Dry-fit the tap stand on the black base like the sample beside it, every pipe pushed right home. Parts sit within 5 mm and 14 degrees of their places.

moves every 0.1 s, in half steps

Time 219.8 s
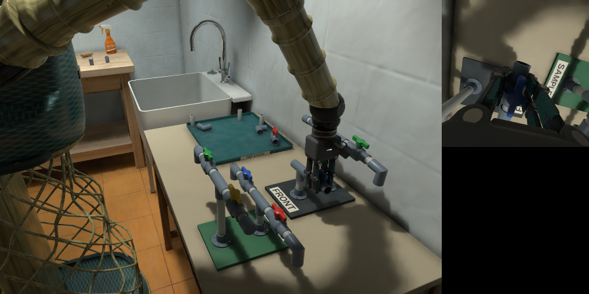C529 R569632437503600495406501465033e500484399

R498500501503500501500
R500502500505500501500
R500504500507500503500
R500504500509500504500
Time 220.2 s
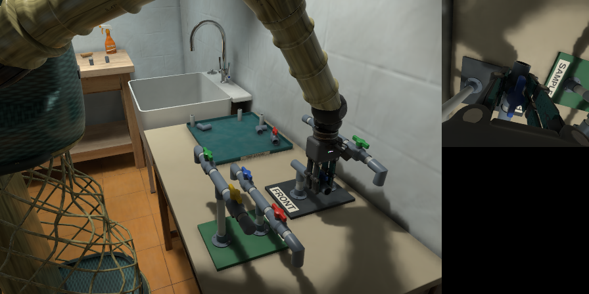C529 R569633437501600499406501465033e500486396

R499504498509500504500
R499504498508500502515
R500502500505500501500
hold
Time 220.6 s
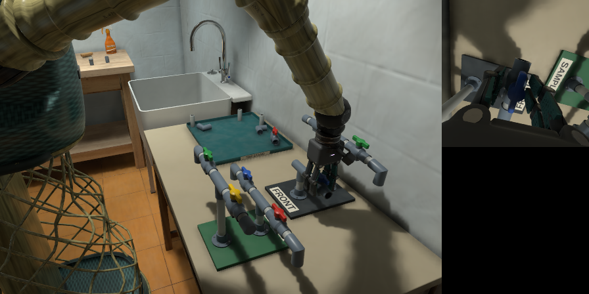C529 R569634436499600504406501465048e500489390

R499500498503500501500
hold
R499500498500500500500
R499498503
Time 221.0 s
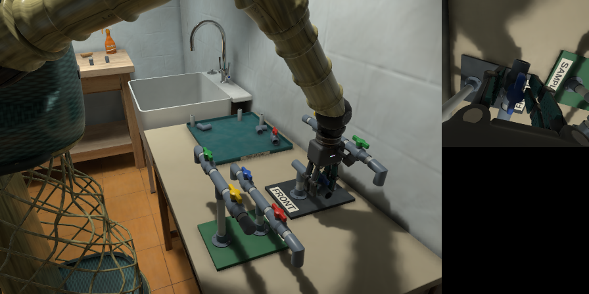C529 R569634436499600505406501465048e500490389

R500498504
hold
R500496500
R500476500
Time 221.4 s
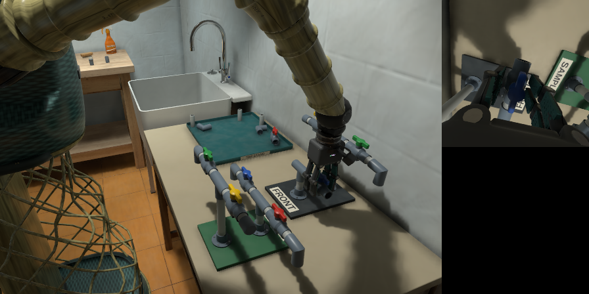C529 R569633436499600505406501465048e500489389

R498450501
R498426504
R496412509
R496402521498494497500
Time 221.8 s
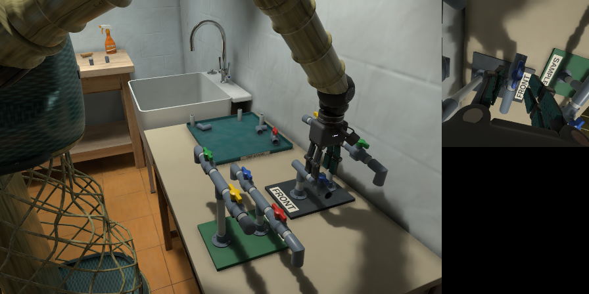C529 R569617438500600505407502464048e496481386

R496398533496488493487
R493402551494480490500e472428531
R492412568492474486500
R487428584491472485500
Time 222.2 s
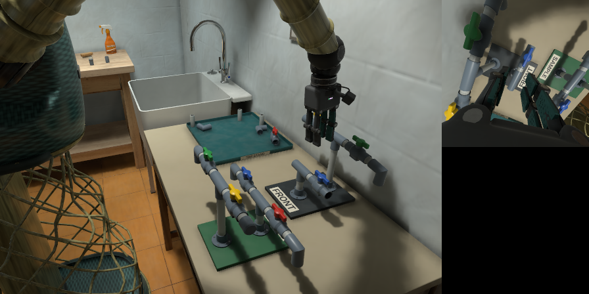C529 R568597449509600501414508450035e489466391

R486444594491472485500
R487462603492472486500
R487474608492472486500
R487486615493472484500
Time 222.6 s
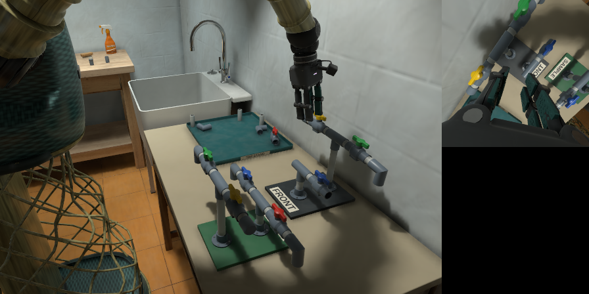C529 R565589471520598497427513432035e487457408

R485496616493472484500
R484504614493472484500e491484610
R485508611493472484500e488488612
R484514610493472484500e485496611
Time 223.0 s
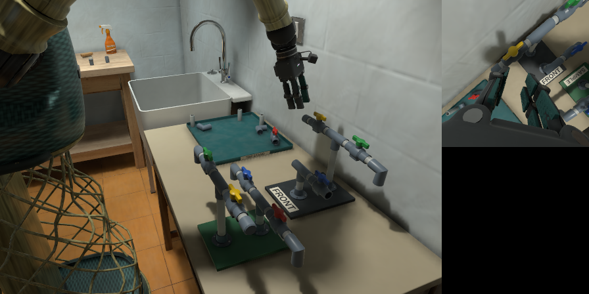C529 R562590496532595497445516418035e485453431

R484518610493472484500e483502612
R486522609493472484500e480508615
R486524609493472484500e478512616
R486528609493472484500e474518616
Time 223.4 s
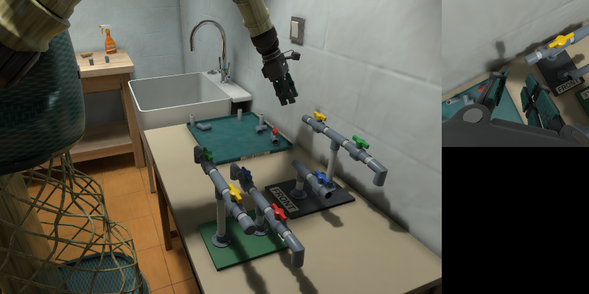C529 R559595520544590499465516408035e481455456

R486530609494472485500e470522618
R485536607494470485500e466530615
R487536608494470482500e463534613
R485538607494472482500e475544594
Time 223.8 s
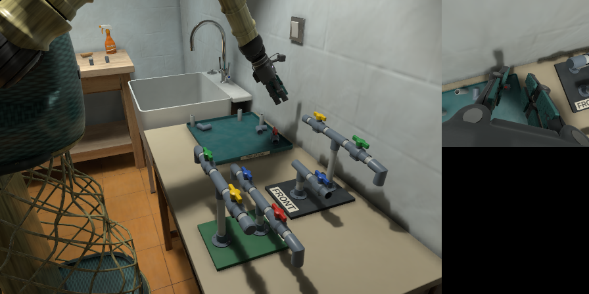C529 R556603543553584505488514402035e474461480

R486538606493472484500e502554557
R487542603493472484500e528568528
R488544600494472482500e541576510
R488546600494472482500e535580516
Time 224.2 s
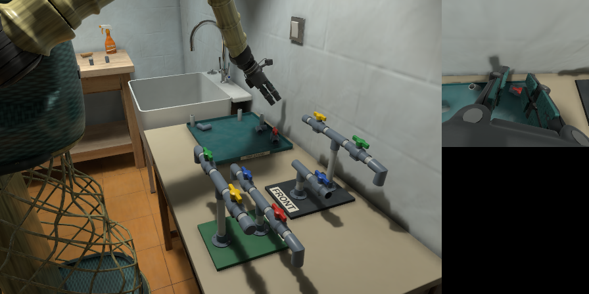C529 R553612565561578512509508401035e478475488

R489546602494470482500e529586522
R487550603494470482500e526592524
R488552598495474484500e523596526
R490552585497484490500e523598519
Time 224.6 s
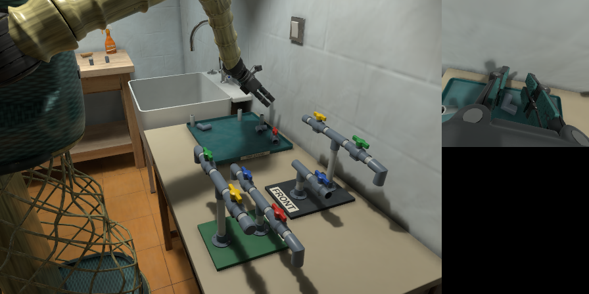C529 R550623587566572520529500404035e483495494

R493550567499492494500e516590516
R496540544e506566518
R496528528e507550508
R501512513
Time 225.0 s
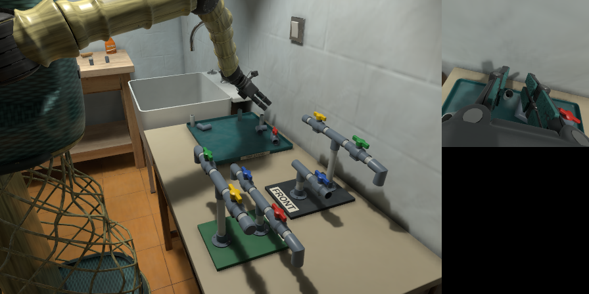C529 R549631596567571521531499405035e485510498

hold
hold
R499500498
hold
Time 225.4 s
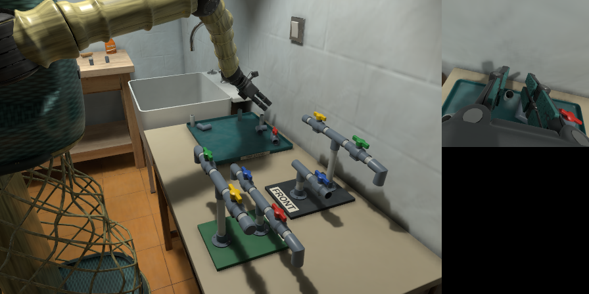C529 R549631596567571522531500405035e486511497

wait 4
R500500500
hold
R501500497
hold
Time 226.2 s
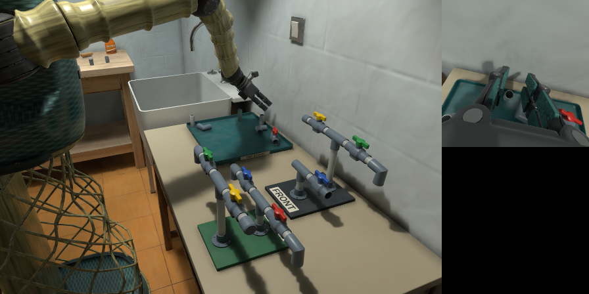C529 R549632596567571522531500405035e486511497

R500500500
R498504501
R498522501
R498542501
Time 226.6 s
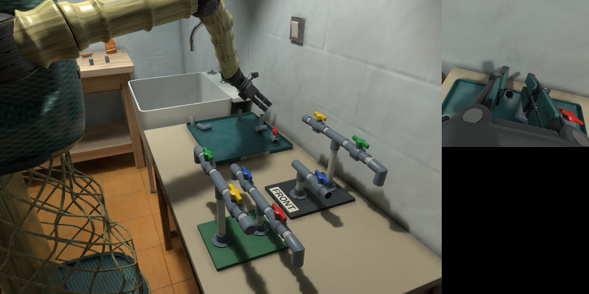C529 R549633596567571522531500405035e486513497

R498552501
R500548500
R497542499
R497532499e506532494
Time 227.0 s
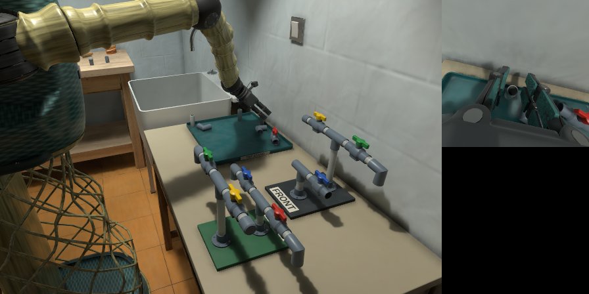C529 R549644596567571522531499405035e486521499

R500518500e508524490
hold
hold
hold
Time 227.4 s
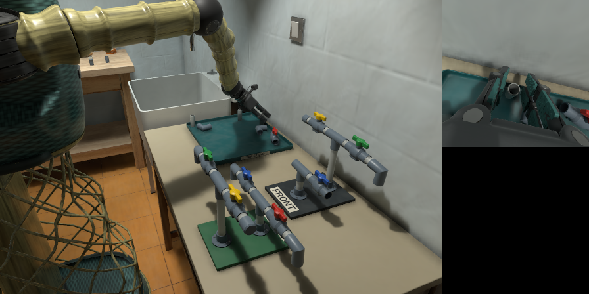C529 R549646596567571522531500405035e487525498

R500498500500500500465
R500500500
hold
hold
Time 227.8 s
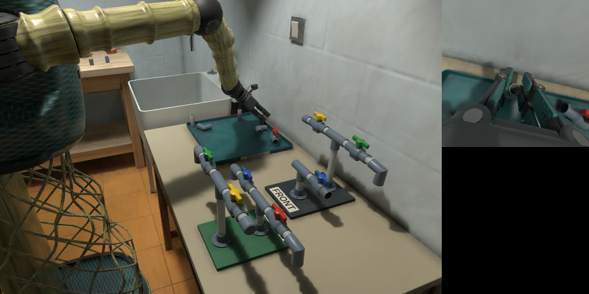C529 R549646596567571522531500405021e487524498

hold
hold
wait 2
R499476498
R500452493
